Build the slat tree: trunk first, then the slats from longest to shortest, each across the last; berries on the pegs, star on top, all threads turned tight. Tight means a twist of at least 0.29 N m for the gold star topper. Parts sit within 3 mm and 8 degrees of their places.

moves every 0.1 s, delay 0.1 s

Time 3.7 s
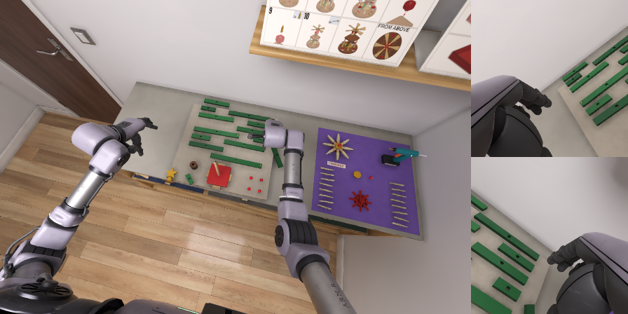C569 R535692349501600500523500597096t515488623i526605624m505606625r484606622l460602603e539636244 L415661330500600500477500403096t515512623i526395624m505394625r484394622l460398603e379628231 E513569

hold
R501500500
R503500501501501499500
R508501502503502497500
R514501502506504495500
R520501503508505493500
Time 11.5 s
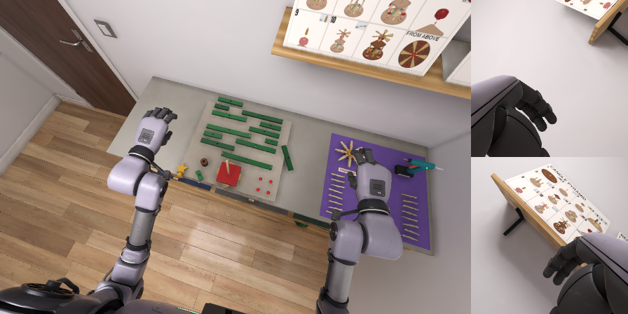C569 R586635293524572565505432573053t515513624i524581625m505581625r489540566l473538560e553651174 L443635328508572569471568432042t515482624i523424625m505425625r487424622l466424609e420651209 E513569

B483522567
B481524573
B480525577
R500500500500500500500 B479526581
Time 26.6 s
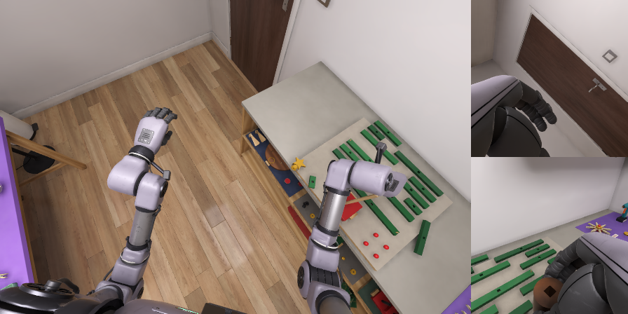C569 R617646289523586546590499457031t515523624i522567625m505569625r488542556l472540550e554648214 L446633329509572568470568433042t515482624i523424625m505425625r487424622l466424609e421649208 E513569

R505501459499506500500
R504503470499504500500
R503502485t501514497i500494498m500492497
R501501495t501512498i500496499m500493498
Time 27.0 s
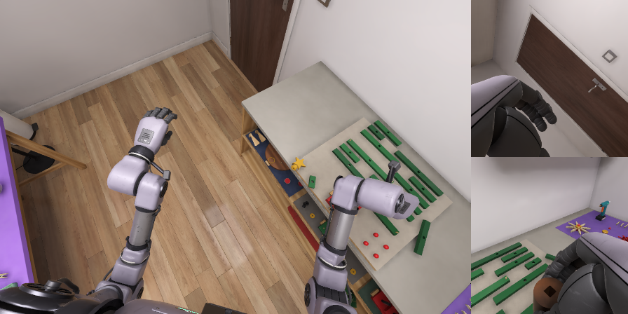C569 R619646274527586543586498450031t515523624i522567625m505569625r488542556l472540550e558649203 L446633329509572568470567432042t515482624i523424625m505425625r487424622l466424609e421649208 E513569

hold
hold
R501503501499500500500
R502506501499500501500
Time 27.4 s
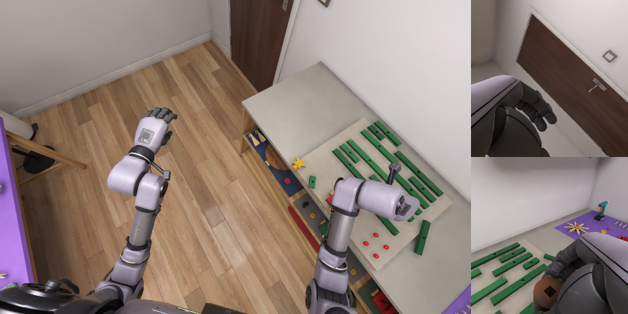C569 R619646273527586543586498449031t515522624i522567625m505570625r488542556l472540550e559649202 L446633329509572568470567433042t515482624i523424625m505425625r487424622l466424609e421649208 E513569

R502510501499501501500
R502512500499501501500
R500513500499500501500
R500513500
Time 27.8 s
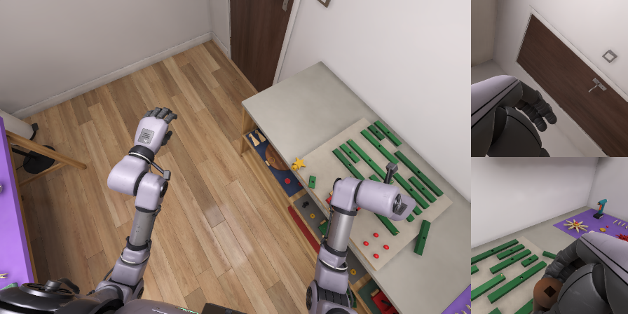C569 R620650273526587541586499449031t515522624i522567625m505570625r488542556l472540550e559649201 L446633329509572568470567433042t515482624i523424625m505425625r487424622l466424609e421649208 E513569

R500510500
R500506501
R500503500
hold
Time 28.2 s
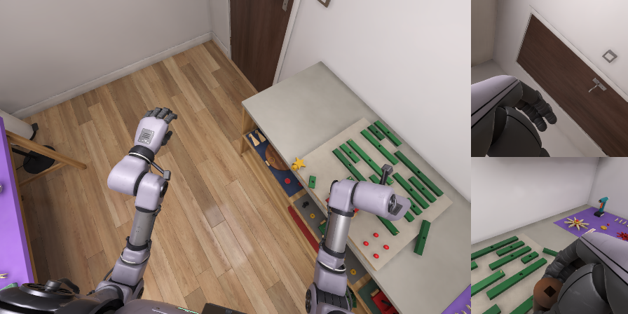C569 R620654273526588541586499449031t515522624i522567625m505570625r488542556l472540550e558650199 L446633329509572568470567433042t515482624i523424625m505425625r487424622l466424609e421649208 E513569

R500500500
hold
R500501500
R500507500
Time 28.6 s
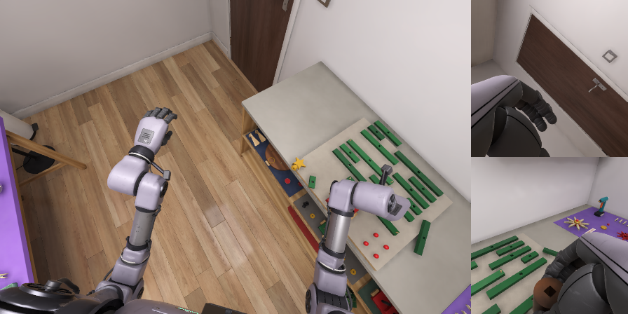C569 R620654273526588541586499449031t515522624i522567625m505570625r488542556l472540550e558650199 L446633329509572568470567433042t515482624i523424625m505425625r487424622l466424609e421649208 E513569

R500515500
R500528500
R500538500
R499543500
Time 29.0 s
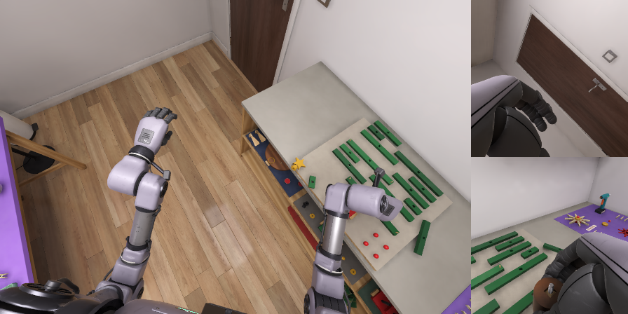C569 R620663273526588541586499449031t515522624i522567625m505570625r488542556l472540550e557650197 L446633329509572568470567432042t515482624i523424625m505425625r487424622l466424609e421649208 E513569

R500545500t502512498m500492497
R500546500t502514497i500494499m500491497
R500545499t502515496
R500545499t501517496i500493498m500490496
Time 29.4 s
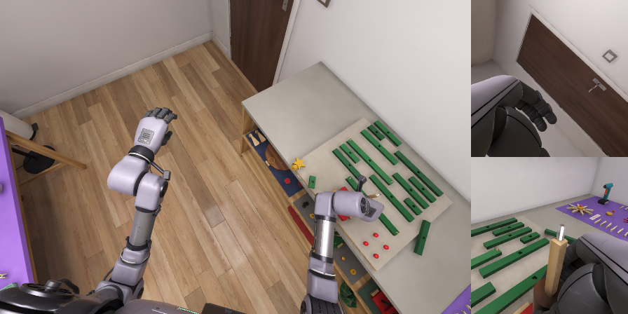C569 R620682273526588541586499449031t516523624i522567625m505569625r488542556l472540550e554651193 L446633329509572568470567432042t515482624i523424625m505425625r487424622l466424609e421649208 E513569

R500544500
R500539500
R499530500
R500518500
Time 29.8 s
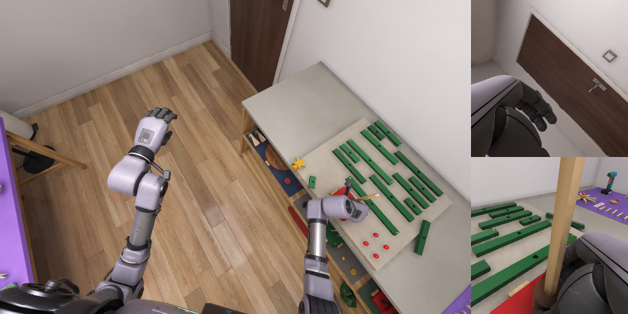C569 R620699273526588541586499449030t516523624i522567625m505569625r488542556l472540550e553651192 L446633329509572568470567432042t515482624i523424625m505425625r487424622l466424609e421649208 E513569

R500509500
Rt500514497i500494499m500491497
Rt500511498i500496499m500493498
hold
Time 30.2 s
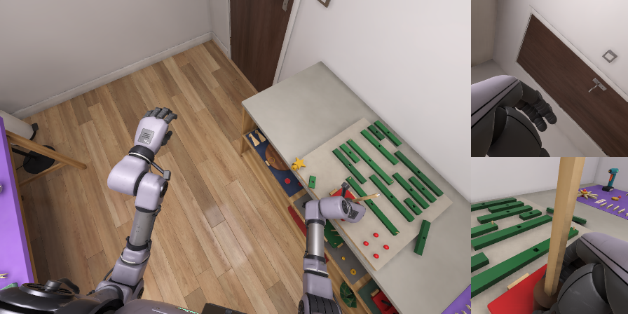C569 R620703273526587541586499449031t515523624i522567625m505569625r488542556l472540550e553651193 L446633329509572568470568433042t515482624i523424625m505425625r487424622l466424609e421649208 E513569

hold
Rt500506499i500498500m500496499
Rt500501500i500499500m500499500
Rt500499500i500501500m500501500
hold
Rt500499500i500501500m500501500
Ri500501500m500501500
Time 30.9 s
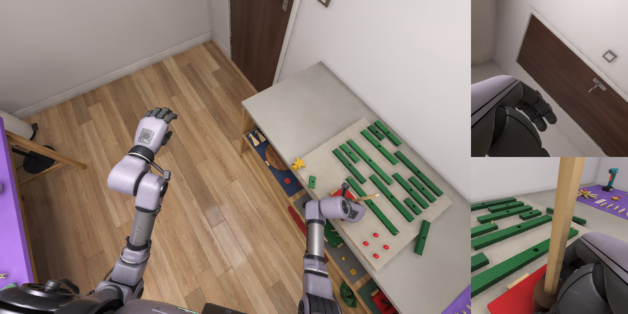C569 R620703273526588541586499449034t515520625i522568625m505571625r488542556l472540550e553651193 L446633329509572568470567433042t515482624i523424625m505425625r487424622l466424609e421649208 E513569

Rt500495500i500505500m500505500
Rt500493500i501510500m500508500r500498505l500499504
Ri501510500m500507500r500497506l500499505
Rm500504500r500498506l500499505
Rr500500505l500499504
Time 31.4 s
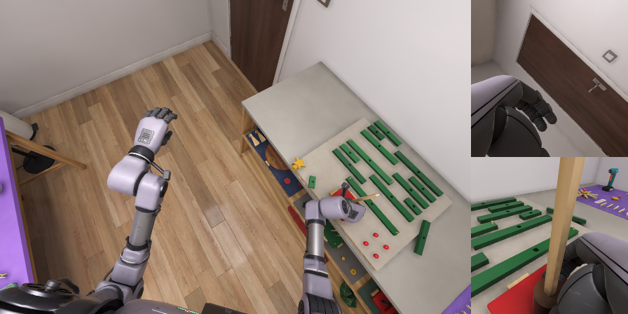C569 R620703273526588541586499449049t515514625i523578625m505578625r489540560l472539554e553651193 L446633329509572568470567433042t515482624i523424625m505425625r487424622l466424609e421649208 E513569

Rl500499504
R499497498r500500502l500499503
R497491495r500500501
R496484492r500500501
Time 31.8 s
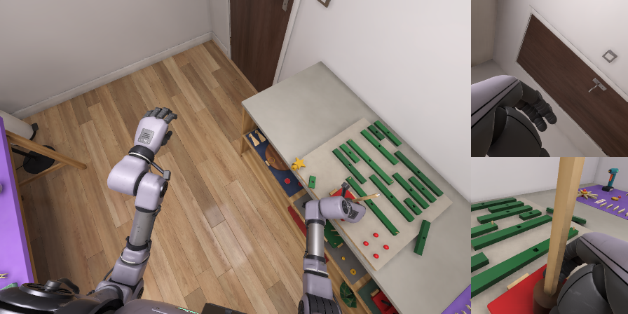C569 R620703273526588541586499449052t515513625i523580625m505580625r489540565l473538559e553651193 L446633329509572568470568433042t515482624i523424625m505425625r487424622l466424609e421649208 E513569

R495479489500499500500
R499480486498496500500t500504500i500497500m500496500
R507487483496491500500t500505500i500495500m500495500
R515494482495486500500t500505500m500495500
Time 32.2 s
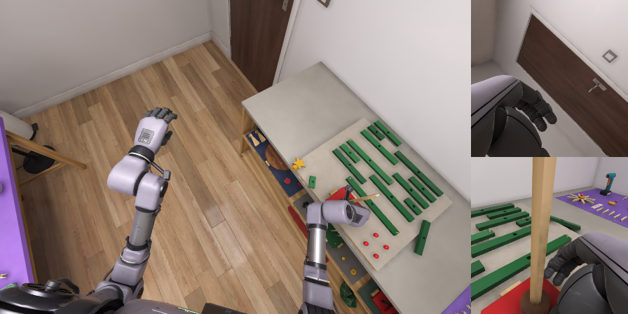C569 R618695269525588541587498451051t515514625i523579625m505579625r489540566l473538559e552651187 L446633329509572568470567433042t515482624i523424625m505425625r487424622l466424609e421649208 E513569

R519499481494483500500t500505500i500495500m500496500
R520501480494483500500t500501500i500499500m500499500
R520501481494483500500t500507499i500496500m500496499r500500499l500500499
R520500483494483500500t500502500i500499500m500499500r500499500l500499500
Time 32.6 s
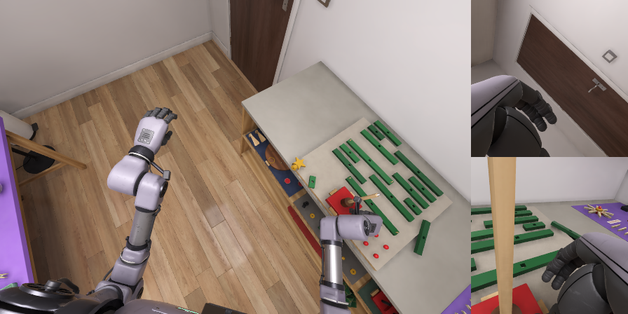C569 R625694261516591538596495472039t515519625i523574625m505573625r489540566l473538559e562648174 L446633329509572568470567432042t515482624i523424625m505425625r487424622l466424609e421649208 E513569

R520501487494483500500t500506499i500497499m500497499r500500499l500500499
R520503494494483500500t500499500i500501500m500501500r500500501l500500501
R522505503493483500500i500501500
R523505512493483500500
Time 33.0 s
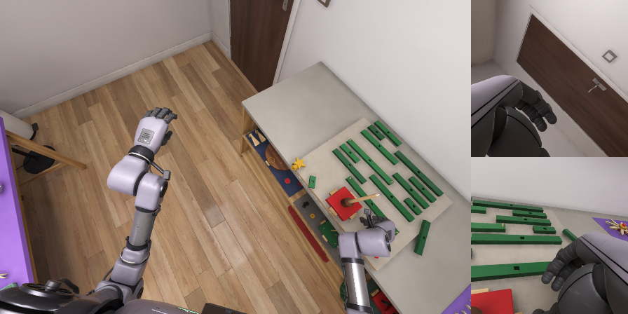C569 R633695255506594532600494497032t515524624i523571625m505571625r489540566l473538559e576641164 L446633329509572568470567432042t515482624i523424625m505425625r487424622l466424609e421649208 E513569

R523505516494483500500
R524505516494482500500
R523505514494483500500
R523505514494483500500
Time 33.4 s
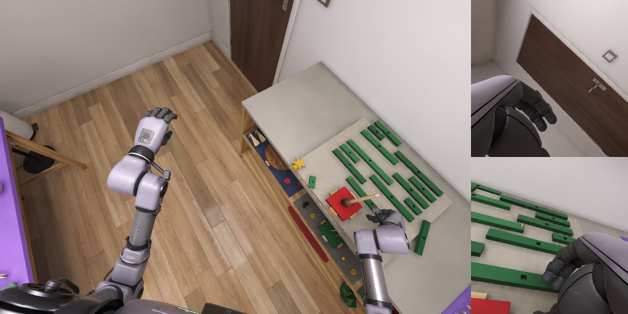C569 R642697260499597524597495523036t515522624i523573625m505572625r489540567l473538560e586638169 L446633329509572568470568433042t515482624i523424625m505425625r487424622l466424609e421649208 E513569

R523506515494483500500
R520505514495485500500
R514503510496489500500
R508501505497494500500
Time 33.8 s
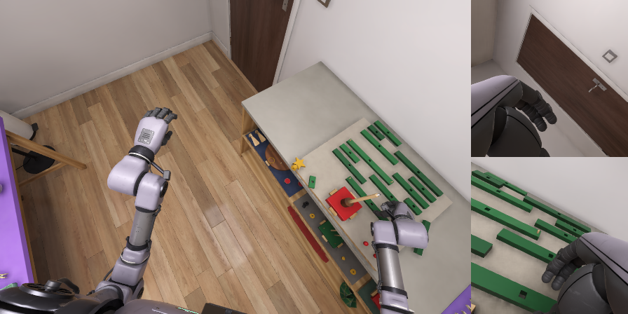C569 R652700266494599515589499546036t515522624i523573625m505572625r489540567l473538560e592636177 L446633329509572568470568433042t515482624i523424625m505425625r487424622l466424609e421649208 E513569

R503500502
hold
hold
hold
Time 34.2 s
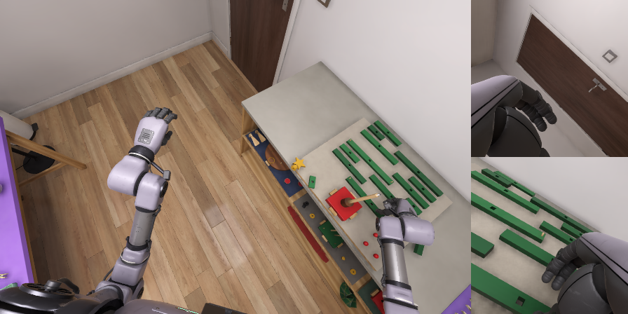C569 R654700267493599512586500551036t515522624i523573625m505572625r489540567l473538560e593636180 L446633329509572568470568433042t515482624i523424625m505425625r487424622l466424609e421649208 E513569

R500507500500499500500
R500514501
R499520501
R499522501
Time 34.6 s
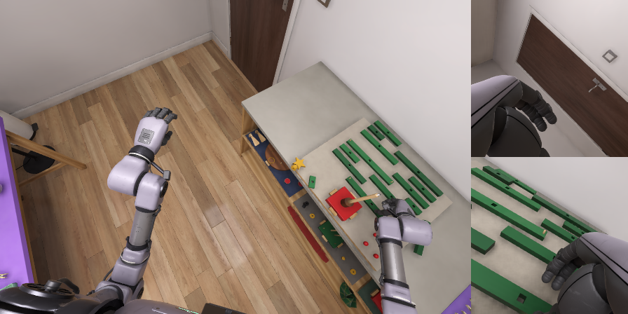C569 R654703267493599512586500552036t515522624i523573625m505572625r489540567l473538560e592636182 L446633329509572568470567432042t515482624i523424625m505425625r487424622l466424609e421649208 E513569

R500519500
R500513501
R501508500
R500505500
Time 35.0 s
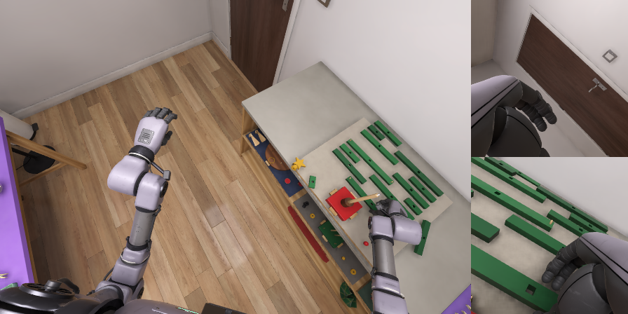C569 R654710268493599512586500552036t515522624i523573625m505572625r489540567l473538560e589639186 L446633329509572568470568433042t515482624i523424625m505425625r487424622l466424609e421649208 E513569

hold
Rm500503502
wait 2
Rm500504502
R498503498m500505502
R498502498m500505503
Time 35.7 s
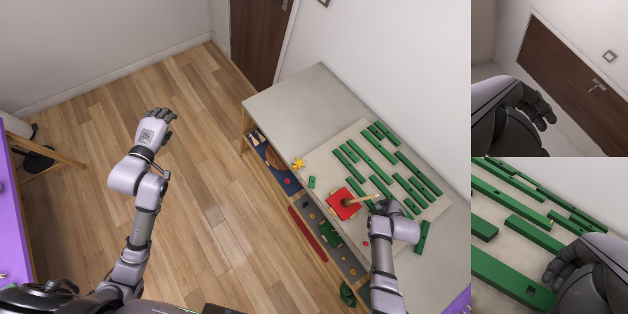C569 R654711268493599512586500552035t515521624i523573625m505570624r489540567l473538560e589639187 L446633329509572568470568433042t515482624i523424625m505425625r487424622l466424609e421649208 E513569

Rm500505503
Rm500505503
Rt500501500i500499500m500501501
Rt500505500i500496500m500496500
hold
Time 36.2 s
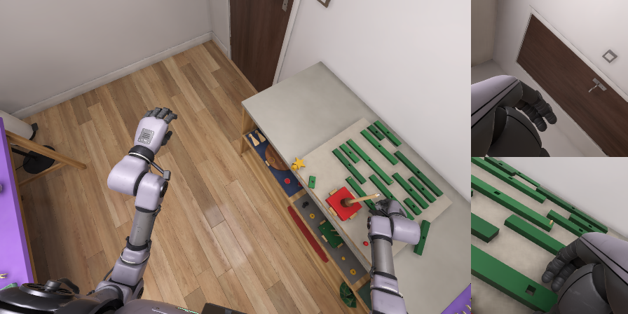C569 R654711268493599512586499552035t515522624i523572625m505571625r489540567l473538560e589639186 L446633329509572568470568433042t515482624i523424625m505425625r487424622l466424609e421649208 E513569

Rt500504500i500496500m500495500
Rt500499500i500496500
Ri500496500m500495500
Ri500496500m500495500
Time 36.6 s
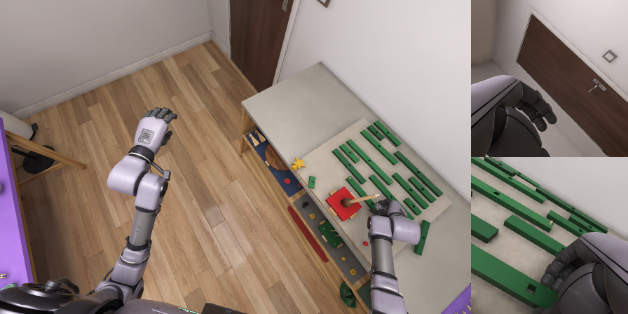C569 R654710268494599512586499552027t515526624i522567625m505569625r489540567l473538560e589639186 L447633329509572568470568433042t515482624i523424625m505425625r487424622l466424609e421649208 E513569

Ri500496500m500494500
Rt500499500i500496500
Ri500495500m500493499
Ri500501500m500493499
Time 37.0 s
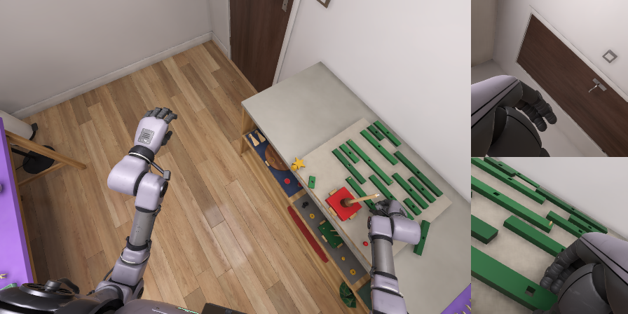C569 R654710268494599512586499552027t515523624i522563625m505567626r489540567l473538560e589639186 L447633329509572568470568433042t515482624i523424625m505425625r487424622l466424609e421649208 E513569

Rm500493499
Rm500494500
Rm500494500
Rm500494499
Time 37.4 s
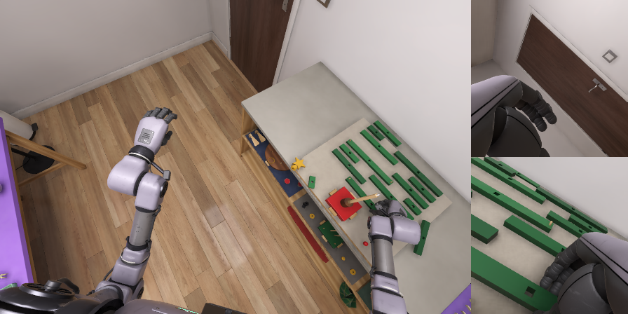C569 R654710268494599512586499552026t515523624i522564625m505562626r489540567l473538560e589639186 L447633329509572568470568433042t515482624i523424625m505425625r487424622l466424609e421649208 E513569

Rt500503500i500499500m500497499
Rt501514497i499494498m500493496r500500498l500500498
Rt502525493i499488496m500487494r500500497
R497503498t503531489i499485495m500483492r500500497l500500497
R497500498i499486495r500500497
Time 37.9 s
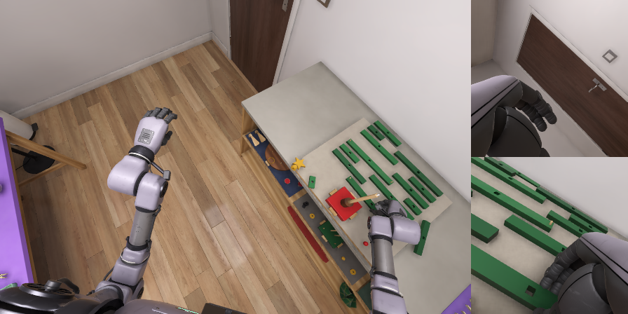C569 R654710268494599512586499552021t515526624i522562625m505562625r489540564l473538558e589639186 L447633329509572568470568433042t515482624i523424625m505425625r487424622l466424609e421649208 E513569

R498495499i499486495r500500497l500500498
R499486499t503526491i499487495m500485493r500500497l500500498
R500478500t502521494i499490497m500488495r500500497l500500498
R501480500r500501497l500500498
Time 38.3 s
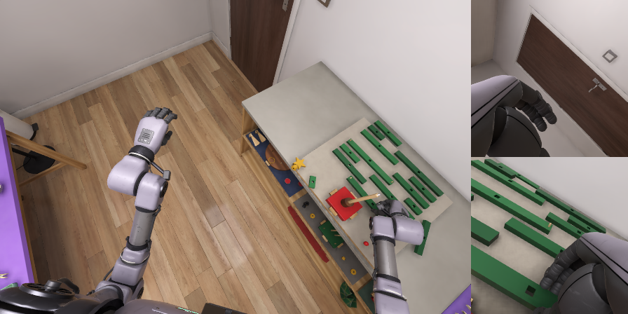C569 R653707267493599512586500552020t515526624i522562625m505561625r489540560l473538555e590638184 L446633329509572568470568433042t515482624i523424625m505425625r487424622l466424609e421649208 E513569

R500486501r500501497l500501498
R500493500t502524492i499488496m500486494l500501498
Rt503527490i499487495m500485493r500501498l500501498
R500500500t503530489i499486495m500484493
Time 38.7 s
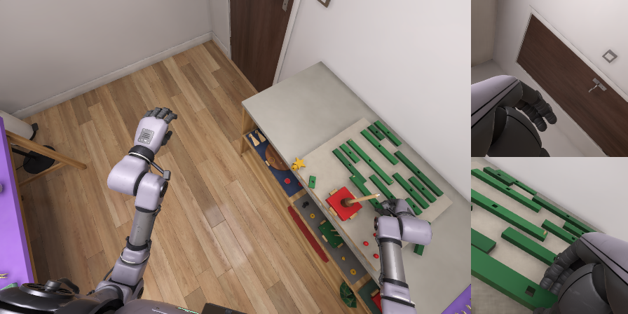C569 R653702267493599512586500552021t515526624i522562625m505561625r488541557l473538553e593636181 L446633329509572568470568433042t515482624i523424625m505425625r487424622l466424609e421649208 E513569

Rr500502499l500501499
hold
Rl500501499
R499494501
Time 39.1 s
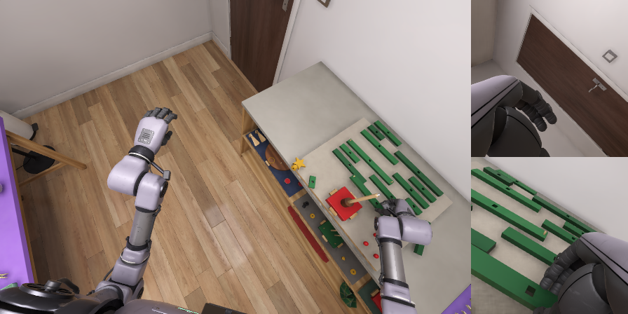C569 R653702267493599512586500552020t515526624i522562625m505561626r488543556l472539551e593636181 L446633329509572568470567433042t515482624i523424625m505425625r487424622l466424609e421649208 E513569

R498484504
R496471508
R495459511
R493452513501499500500
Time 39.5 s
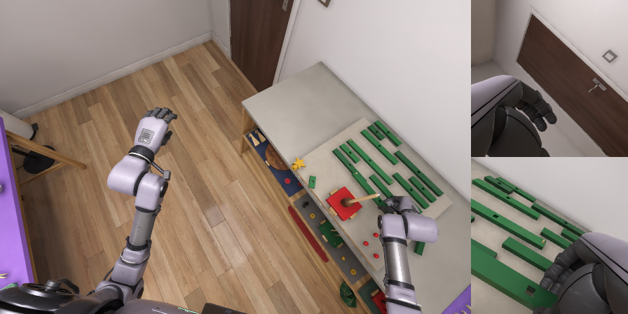C569 R652693270493599512586500551020t515526624i522562625m505561626r488543556l472540551e595635180 L446633329509572568470567433042t515482624i523424625m505425625r487424622l466424609e421649208 E513569

R493451513
R493449513500499500500
R493449513500499500500
R493450513
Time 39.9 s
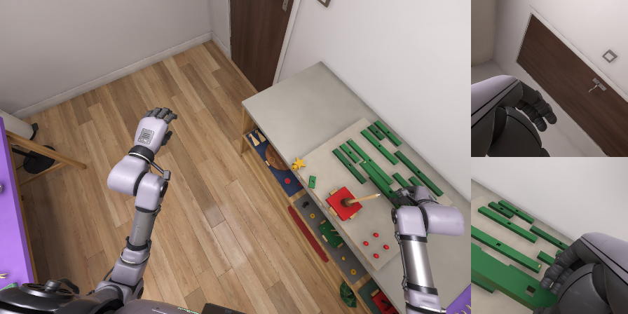C569 R649672275493599513585499552020t515526624i522562625m505561626r488543556l472540551e602629178 L446633329509572568470568433042t515482624i523424625m505425625r487424622l466424609e421649208 E513569

R492451513500499500500
R492452513
R490453511
R483466502500499500500
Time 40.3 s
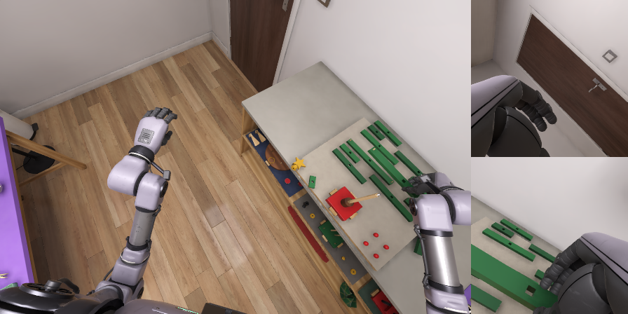C569 R646651281494599513585499553020t515526624i522562625m505561626r488543556l472540551e608623182 L446633329509572568470568433042t515482624i523424625m505425625r487424622l466424609e421649208 E513569

R473483490
R464499479
R459507474501499501500
R462509476
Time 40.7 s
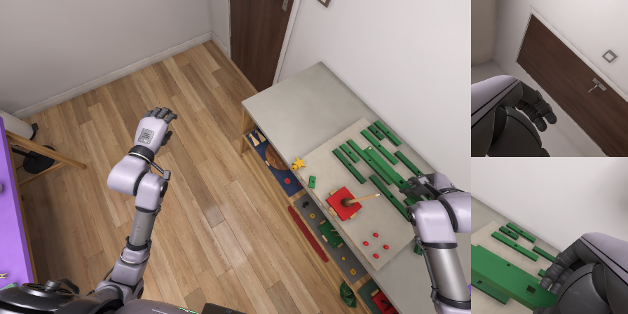C569 R633645276494599513584498554020t515526624i522562625m505561626r488543556l472540551e611619177 L446633329509572568470567432042t515482624i523424625m505425625r487424622l466424609e421649208 E513569

R472507482
R482504489
R493502495t503526491i499487495m500485493
Rt502521494i499490497m500488495
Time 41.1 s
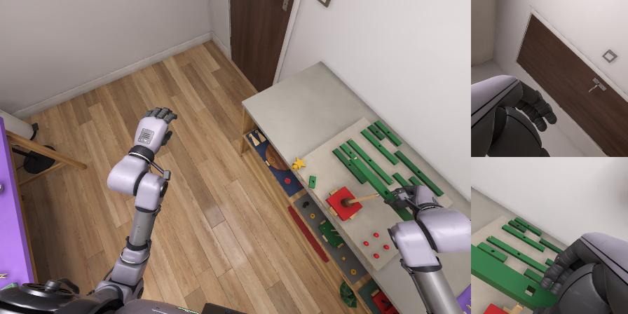C569 R623648269493599514584498554020t515526624i522562625m505561626r488543556l472540551e611616167 L446633329509572568470567432042t515482624i523424625m505425625r487424622l466424609e421649208 E513569

hold
hold
R500503501499499500500
R500506501
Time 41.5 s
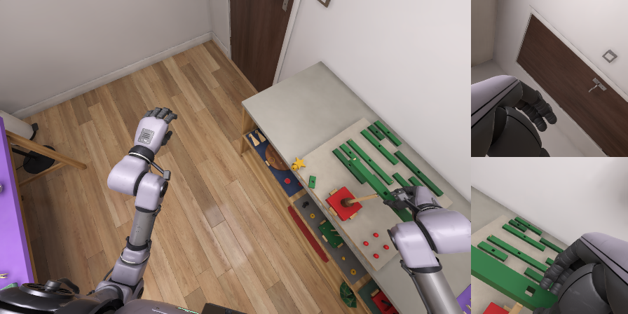C569 R623648269493599513584498555021t515526624i522562625m505561626r488543556l472540551e611615167 L446633329509572568470567433042t515482624i523424625m505425625r487424622l466424609e421649208 E513569

R500510501
R500511500500499500500
R500512500
R500512500
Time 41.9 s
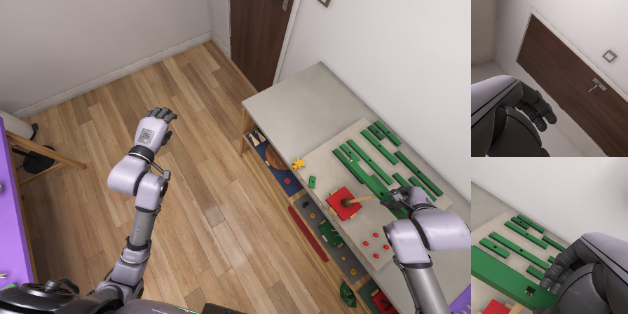C569 R623652269493599513583499556021t515526624i522561625m505561626r488543556l472540551e607621168 L446633329509572568470567432042t515482624i523424625m505425625r487424622l466424609e421649208 E513569

R500510500
R500507500
hold
hold
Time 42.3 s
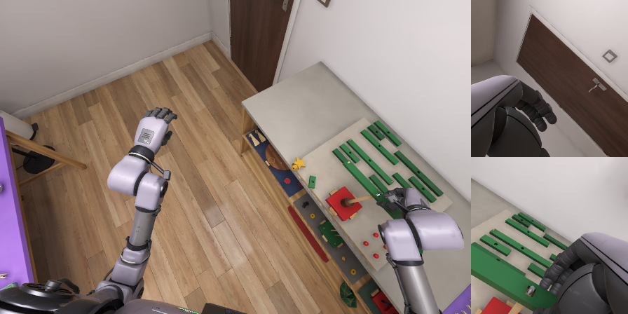C569 R623656269493599513583499556021t515526624i522561625m505561626r488543556l472540551e603625168 L446633329509572568470568432042t515482624i523424625m505425625r487424622l466424609e421649208 E513569

hold
R500507500
R500516500
R499529500501500501500
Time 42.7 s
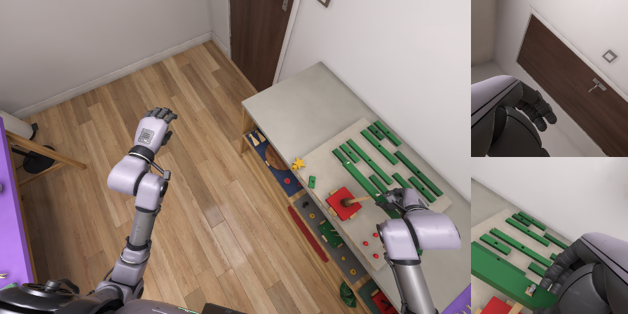C569 R623658269493599513583499556021t515526624i522561625m505561626r488543556l472540551e601626168 L446633329509572568470568433042t515482624i523424625m505425625r487424622l466424609e421649208 E513569

R500538500
R500545499
R500545500t502523493i499489496
R500546500t502526491i499488495m500486494
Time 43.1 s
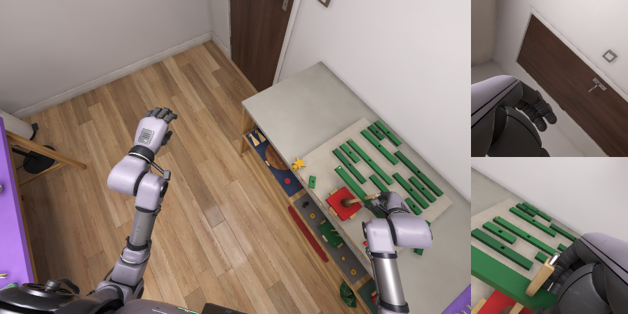C569 R623674269492599513583499556021t515526624i522561625m505561626r488543556l472540551e590635168 L446633329509572568470567432042t515482624i523424625m505425625r487424622l466424609e421649208 E513569

R500545500t503529490i499486495m500485493
R499539500t503530489i499486495
R499531500
R500518500
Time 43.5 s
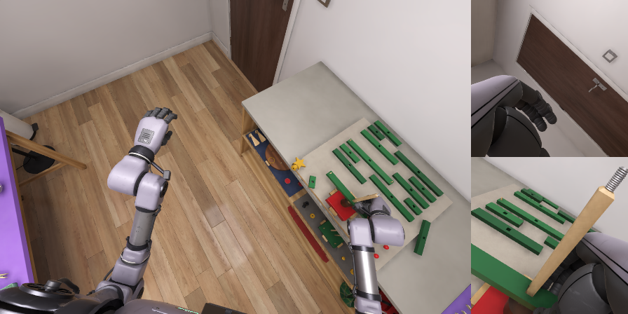C569 R623692269492599513583499556020t515526624i522561625m505561626r488543556l472540551e579642171 L446633329509572568470567432042t515482624i523424625m505425625r487424622l466424609e421649208 E513569

R500510500
Rt502522493i499489496m500488495
Rt502521493i499490496m500489495
hold
